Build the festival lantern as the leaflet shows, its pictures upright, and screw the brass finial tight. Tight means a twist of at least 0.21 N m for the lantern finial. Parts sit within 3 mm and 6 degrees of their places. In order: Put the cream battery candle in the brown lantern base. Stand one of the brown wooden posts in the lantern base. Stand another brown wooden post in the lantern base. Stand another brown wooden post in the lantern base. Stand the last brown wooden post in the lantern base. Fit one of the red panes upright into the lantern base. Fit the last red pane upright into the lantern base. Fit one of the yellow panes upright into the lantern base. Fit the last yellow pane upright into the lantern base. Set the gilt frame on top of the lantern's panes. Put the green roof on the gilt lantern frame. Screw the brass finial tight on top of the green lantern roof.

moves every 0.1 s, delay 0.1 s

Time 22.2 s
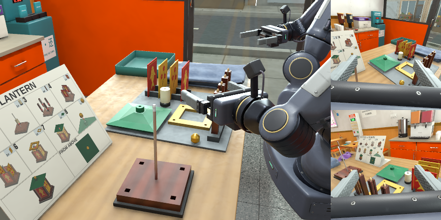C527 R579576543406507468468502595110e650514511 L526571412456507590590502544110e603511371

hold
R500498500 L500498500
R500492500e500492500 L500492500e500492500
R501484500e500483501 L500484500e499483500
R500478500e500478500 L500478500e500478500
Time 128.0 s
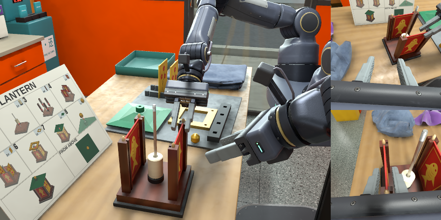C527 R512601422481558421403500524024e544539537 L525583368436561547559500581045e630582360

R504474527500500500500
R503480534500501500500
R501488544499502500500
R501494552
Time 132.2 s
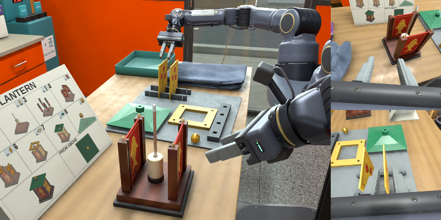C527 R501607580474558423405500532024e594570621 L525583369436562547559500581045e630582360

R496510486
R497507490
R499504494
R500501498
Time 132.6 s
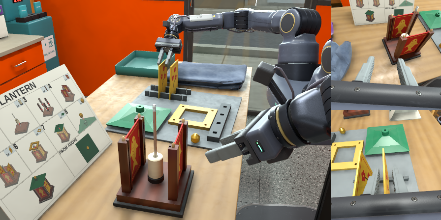C527 R498612573474557422405500532024e592573620 L525583369436562547559500581045e630582360

hold
R501499500500500500476
hold
hold
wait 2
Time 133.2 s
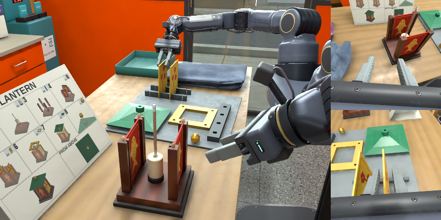C527 R498612572474558422405500532019e592573619 L525583369436562547559500581045e630582360

hold
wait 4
R501500499
hold
hold
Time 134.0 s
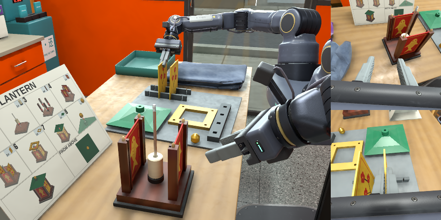C527 R498612572474558423405500532003e592573619 L525583369436562547559500581045e630582360

hold
R501494500
R501487500
R501476500
R501466500
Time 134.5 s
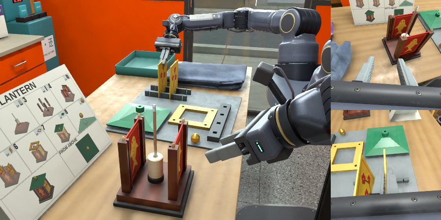C527 R498610572474558423405500532003e592572620 L525583369436562547559500581045e630582360

R501457500
R501451499
R500450494500501500500
R500455488500502500500e499470498
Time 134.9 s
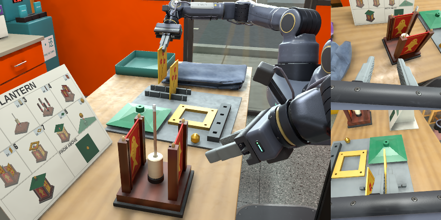C527 R498592572474558423405500532003e592562620 L525583369436562547559500581045e630582360

R499462477501505499500e502471498
R498471466503508499500e502472497
R496478456503510499500e500472495
R496483451503511499500e496468491
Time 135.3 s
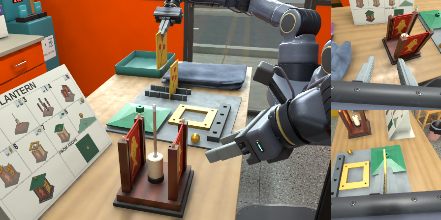C527 R497576563469560426408500539003e592550619 L525582369436562546559500581045e630582360

R496484449504512498500
R496485450504512498500
R496485451504512498500
R497484450504512498500
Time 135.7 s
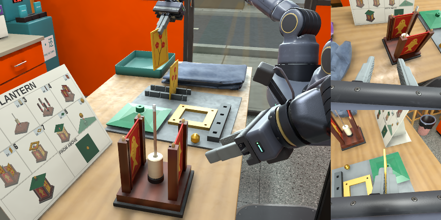C527 R495570541459565436416500554003e589534613 L525583369436562546559500581045e630582360

R497484451503512497500
R497485451503512497500
R497485451503512498500
R498485450503512498500
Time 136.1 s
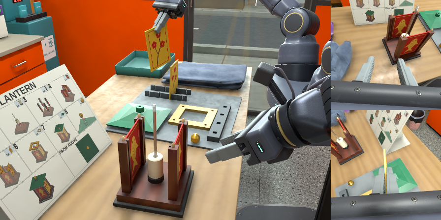C527 R493564519452570447427501568003e583516599 L525583368436562546559500581045e630582360

R499488452501513499500
R501492452500515500500
R502495453499517502500
R503498453498518503500
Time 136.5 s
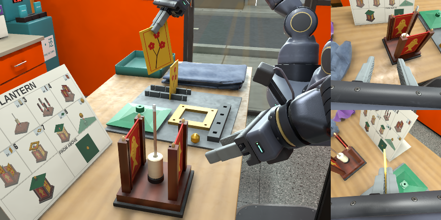C527 R492559497444572459441500581003e577503578 L525583368436562546559500581045e630582360

R504500454498518503500
R504500454498519504500
R504500454499519504500
R504500455499519504500
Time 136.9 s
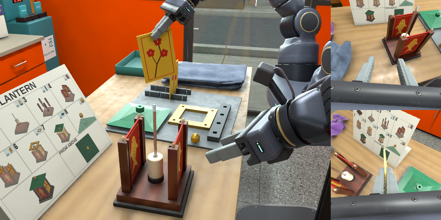C527 R493559476432568475465500594003e574497555 L525583368436562546559500581045e630582360

R504501454499519505500
R505501455499518505500
R506500454499518504500
R505500454500519504500
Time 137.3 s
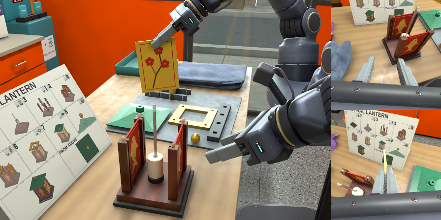C527 R494559457423564494492500600003e570500529 L525583368436562546559500581045e630582360

R505501455501518505500
R506504458501517505500
R505510474500511503500
R503515490499504502500
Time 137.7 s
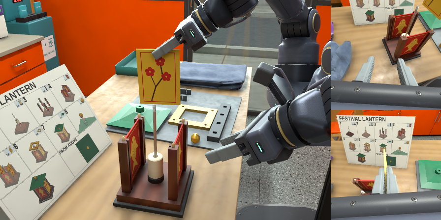C527 R496560437421559516519499598003e572513500 L525583368436562546559500581045e630582360

R500510500499501501500
hold
hold
hold
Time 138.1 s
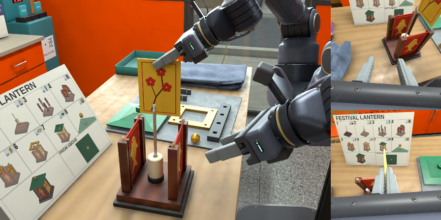C527 R497565434421558519523500597003e572517495 L525583369436562547559500581045e630582360

R502502501
R502505502
R502507502
R502508503
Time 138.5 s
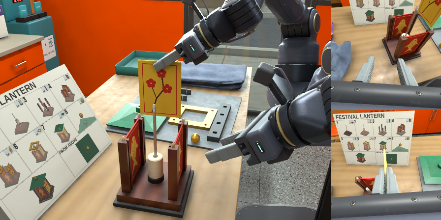C527 R497566434421558519523500597003e572517495 L525583368436561547559500581045e630582360

R502508502
R502507502
R502505501
hold
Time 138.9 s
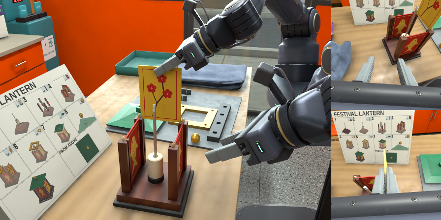C527 R497570434421558519523500597003e571518495 L525583368436561547559500581045e630582360

R501500501
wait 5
R502499502
hold
hold
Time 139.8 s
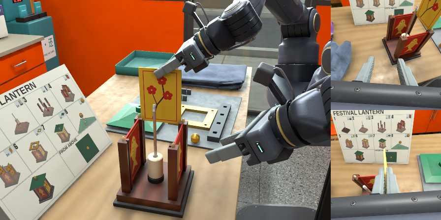C527 R497571434421558519523500597003e571518495 L525583368436561547559500581045e630582360

hold
R501503501
R502508501
R502516501
R501522501
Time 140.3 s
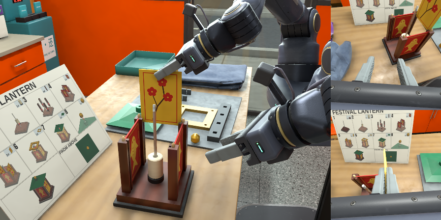C527 R497572434421558519523500597003e571519495 L525583368436561547559500581045e630582360

R501527501
R501529502
R501529501
R501530501
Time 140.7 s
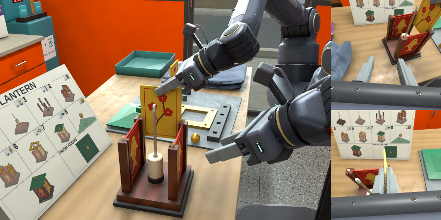C527 R497584434421558519523500597003e569523493 L525583368436561547559500581045e630582360

R502530501
R502531501
R501527501
R501523502
